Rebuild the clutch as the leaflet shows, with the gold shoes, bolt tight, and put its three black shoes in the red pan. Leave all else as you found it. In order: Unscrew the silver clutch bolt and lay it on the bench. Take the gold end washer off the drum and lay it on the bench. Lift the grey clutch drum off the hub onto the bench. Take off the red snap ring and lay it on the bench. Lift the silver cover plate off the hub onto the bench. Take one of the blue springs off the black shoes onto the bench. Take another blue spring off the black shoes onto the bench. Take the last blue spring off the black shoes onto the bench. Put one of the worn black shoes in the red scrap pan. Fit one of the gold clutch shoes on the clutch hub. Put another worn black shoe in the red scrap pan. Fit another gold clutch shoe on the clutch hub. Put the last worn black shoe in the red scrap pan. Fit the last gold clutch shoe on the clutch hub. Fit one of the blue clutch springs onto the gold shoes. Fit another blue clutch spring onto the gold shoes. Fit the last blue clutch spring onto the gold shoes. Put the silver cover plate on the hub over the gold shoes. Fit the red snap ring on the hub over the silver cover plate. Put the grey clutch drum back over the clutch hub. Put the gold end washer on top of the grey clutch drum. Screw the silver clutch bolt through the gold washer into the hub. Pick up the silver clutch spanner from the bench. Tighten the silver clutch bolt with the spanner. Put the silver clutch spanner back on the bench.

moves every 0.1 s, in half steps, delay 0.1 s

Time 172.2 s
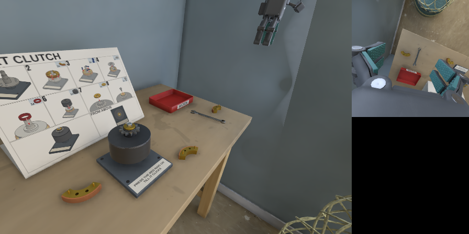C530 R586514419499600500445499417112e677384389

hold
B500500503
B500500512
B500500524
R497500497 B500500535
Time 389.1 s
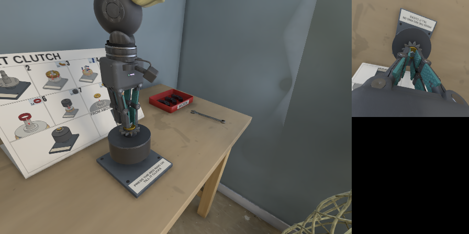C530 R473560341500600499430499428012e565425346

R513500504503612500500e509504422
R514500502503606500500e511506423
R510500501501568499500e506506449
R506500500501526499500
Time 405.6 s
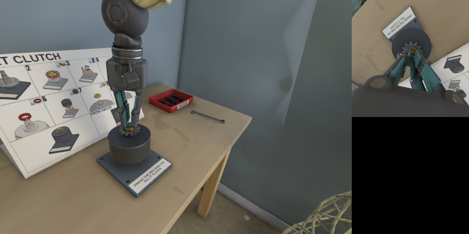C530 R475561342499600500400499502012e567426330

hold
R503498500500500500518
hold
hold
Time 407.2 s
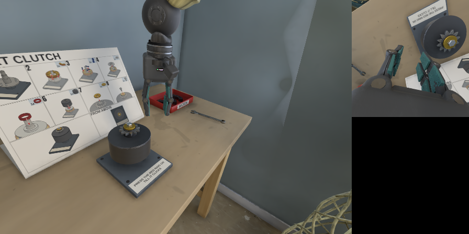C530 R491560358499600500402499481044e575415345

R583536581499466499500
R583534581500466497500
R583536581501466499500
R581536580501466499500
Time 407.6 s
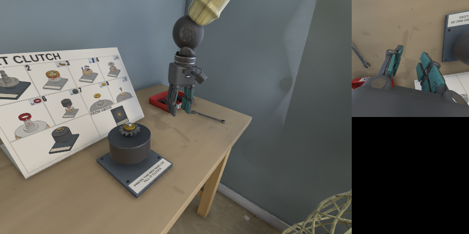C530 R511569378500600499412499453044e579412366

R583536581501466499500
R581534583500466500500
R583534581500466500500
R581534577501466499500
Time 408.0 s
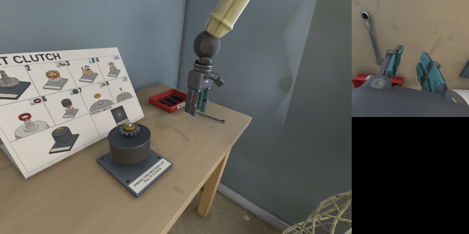C530 R529577396499600499427499432044e583412385

R574532570501470499500
R562528562501474499500
R544520546503482500500
R528512529501488501500
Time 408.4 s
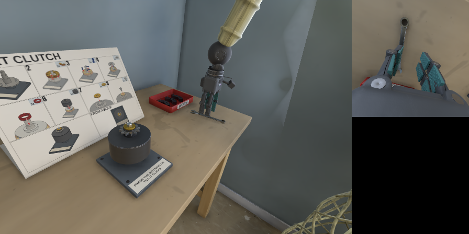C530 R545584411500600499445499417044e589414402

R515504511
R506500503501498499500
hold
hold
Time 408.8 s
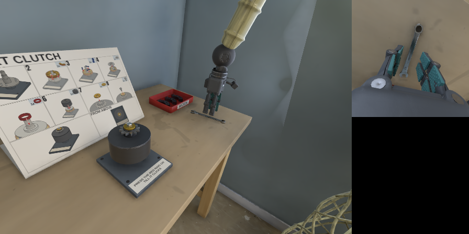C530 R549586415500600500449500414044e590415405

R497510500
R497520500
R497528500
R497530500
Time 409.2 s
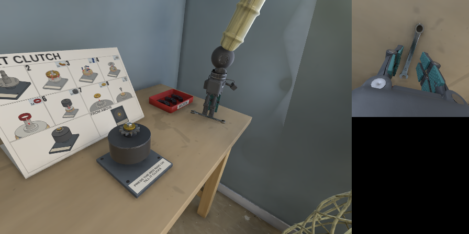C530 R549587416500600500450500414044e588417405

R500524500
R501514499500500500460
R501506499500500500460
R501500499500500500460
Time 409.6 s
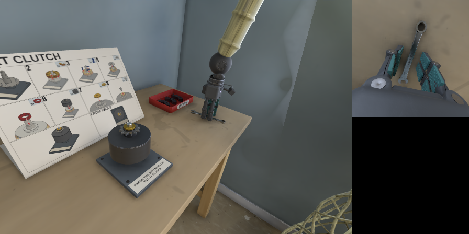C530 R548593416500600500449500414043e584421406

R500500500500500500473
R500500500
hold
R500498500
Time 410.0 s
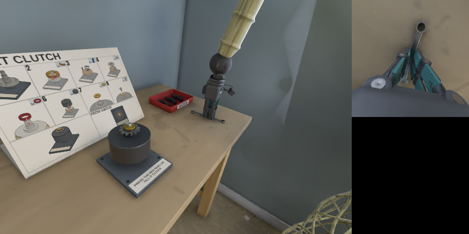C530 R548594416500600500450500414013e584421406

R500482500
R500464497e528474499
R494452486e531466490
R488450475500496500500
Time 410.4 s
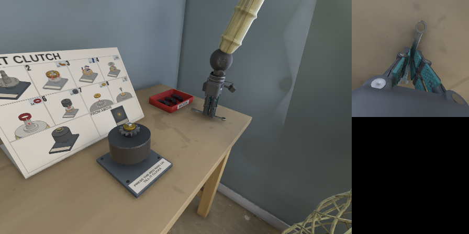C530 R548589415500600500449500414013e587418406

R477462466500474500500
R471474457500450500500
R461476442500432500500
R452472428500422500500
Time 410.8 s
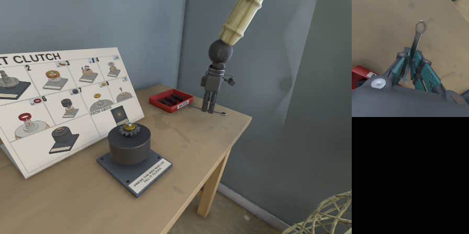C530 R543581407500600500473500404013e591413403

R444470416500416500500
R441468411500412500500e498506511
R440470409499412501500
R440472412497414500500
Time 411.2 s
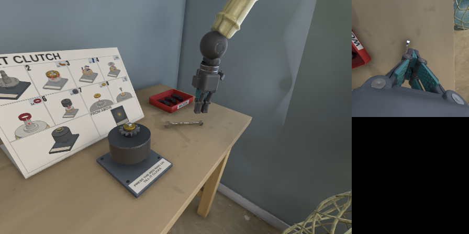C530 R530575389500600501536501407000e590413402

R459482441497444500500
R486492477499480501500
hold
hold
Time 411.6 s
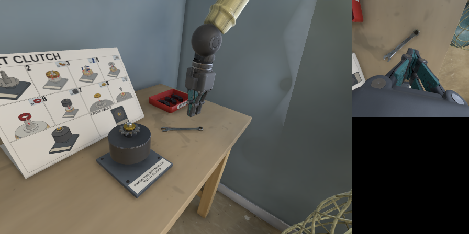C530 R523572379500600500565500424000e589415404

hold
R499500499500500500540
R500500500500500500540
R501498499500500500540
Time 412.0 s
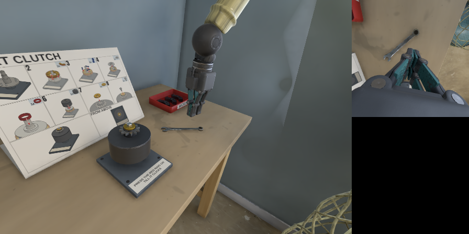C530 R523571379500600500565500424008e589415404

R501498499500500500525
hold
hold
R495516509500518500500
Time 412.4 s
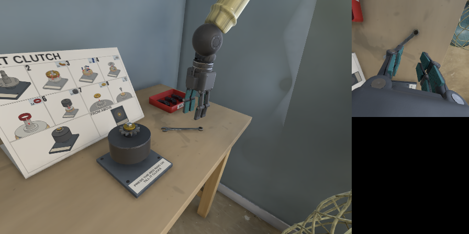C530 R524571379500600500565500424043e589415404

R488532516500540500500
R478550524500562500500
R473558529500574500500
R477550528500564500500
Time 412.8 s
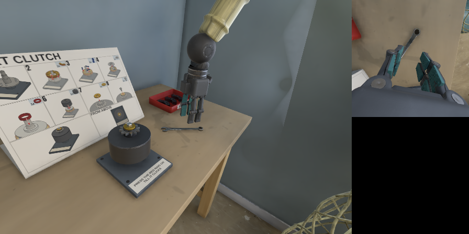C530 R521578382500600500542500409043e583418400

R484534521501546501500
R493516510501524501500
hold
hold
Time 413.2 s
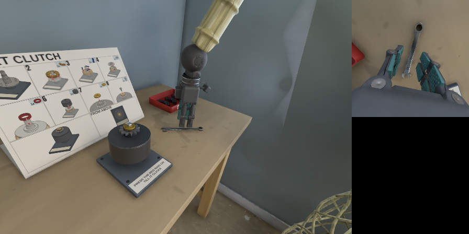C530 R517586387500600500507500400043e576423394

R501498499500500500500
hold
R500506497500498500500
R501516496500494500500
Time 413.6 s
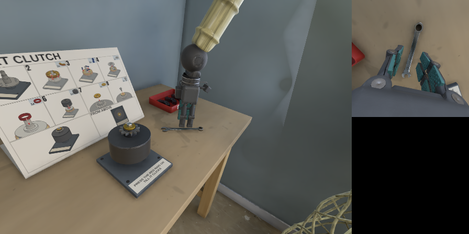C530 R517586387500600500507500400043e576423394

R501526496500492500500
R501530496500494500500
R501526499500496500500
R501518499
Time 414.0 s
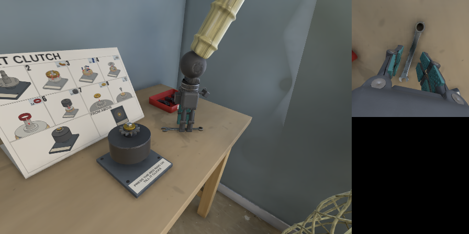C530 R517592386500600500512500401043e573426394

R501512499500500500460
R501504499500500500460
R500500500500500500460
R499502501500500500473
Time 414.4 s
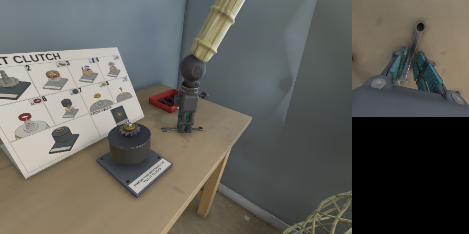C530 R518593386500600500512500401014e571428394

hold
hold
R500492500
R500476500
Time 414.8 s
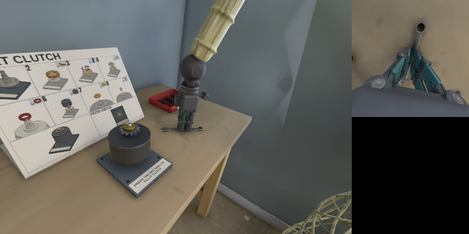C530 R518593386500600500512500401013e571428394

R498460493e523474505
R494450483e525470499
R489452474500488500500e521476498
R484462467500464500500e516486509
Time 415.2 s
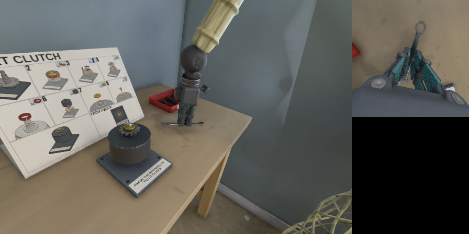C530 R516585384500600500513500401013e575424394

R478468458500442500500e511498518
R472468447500428500500e507506522
R469466436500420500500e502510524
R466462428500416500500
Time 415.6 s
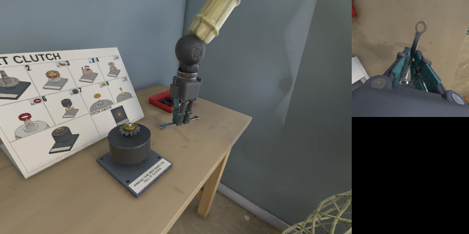C530 R511578374500600500556500417013e578422397

R463462425500416500500
R463462425499416499500
R463462425497416500500
R463462425497416500500
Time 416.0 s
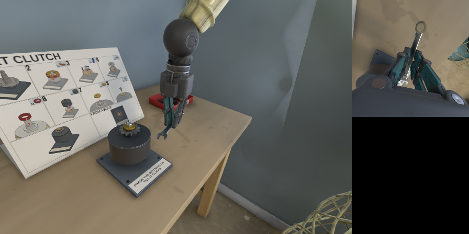C530 R504571360501600501591500459013e576426400

R464462426500416500500e479532511
R463462425500416500500
R466466428499416501500
R470470438497418500500
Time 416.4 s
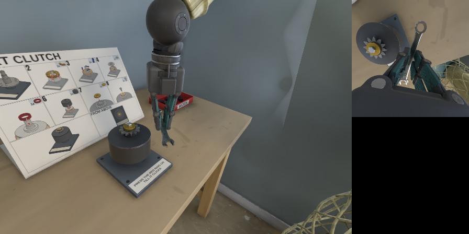C530 R495561342500600501596499529013e572432402

R472476442499424499500
R470484438500434500500
R471492440499446501500
R478498453499456501500e475528485
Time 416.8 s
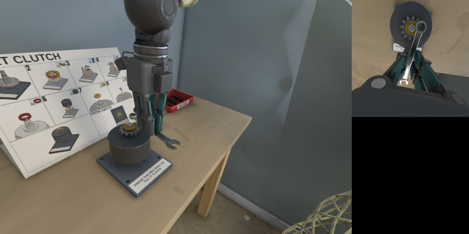C530 R489557329500600501567499574013e566438399

R487500472499472501500
R497500489500488500500
hold
hold
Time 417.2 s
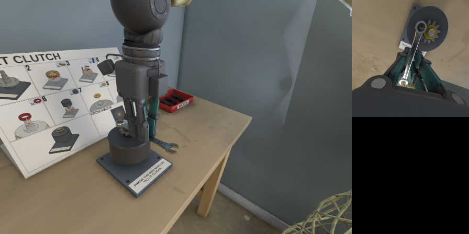C530 R486557324500600500553500585013e563441396

hold
R501500501
R503500506500498500500
R506500508500496500500
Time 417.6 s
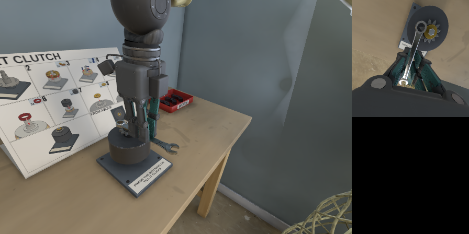C530 R486557324500600500553500585013e563441396

R506500508500496500500
R506500508500496500500
R506500508
R506500508500498500500
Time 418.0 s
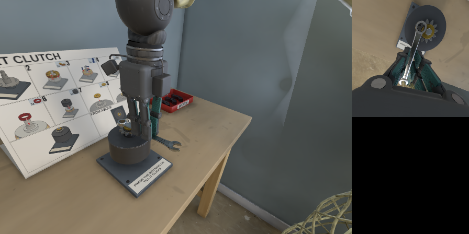C530 R487557326500600500550500586013e563441398

R507500507500496500500
R507500507500496500500
R506500508500496500500
R505500510
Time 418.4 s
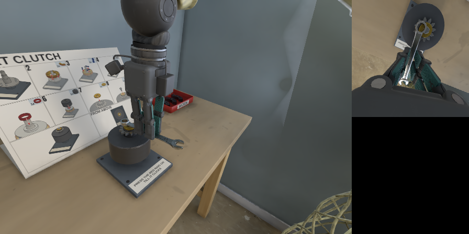C530 R489558328500600500548500588013e564441400

R506500508500498500500
R506500508500496500500
R507500507500496500500
R507502507500496500500
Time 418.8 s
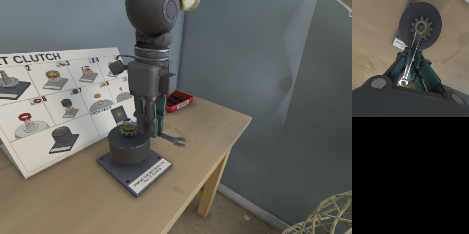C530 R490558330500600500546500589013e565441402

R505502507500496500500
R503504506
R503506503
R503508500
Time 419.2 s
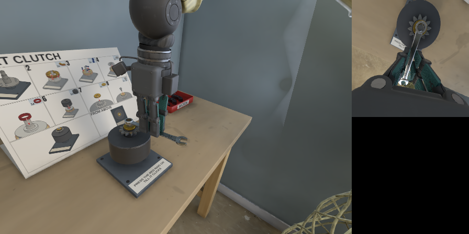C530 R491559331500600500544500590013e566441404

R501510499
hold
hold
R501500499
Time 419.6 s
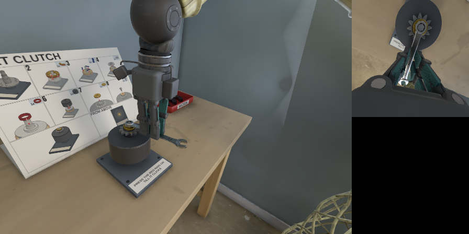C530 R491561332500600500544500590013e565442403

hold
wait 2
R495498490499516499500
R491498481499532499500
R488500478500538500500
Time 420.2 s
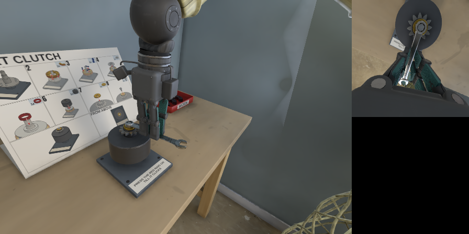C530 R490561331500600500548500588013e565442403

R485500478501538501500e490494469
R484500479501538501500
R482500481500540500500
R481500482500540500500
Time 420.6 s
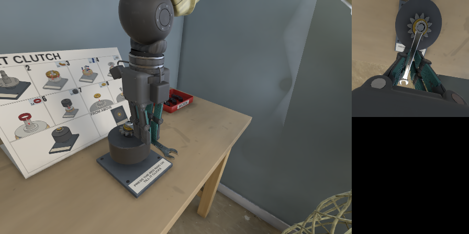C530 R488561327500600500569500573013e563441396

R479500484501540501500
R478500485501540501500
R477500487501540501500
R475500488500542503500
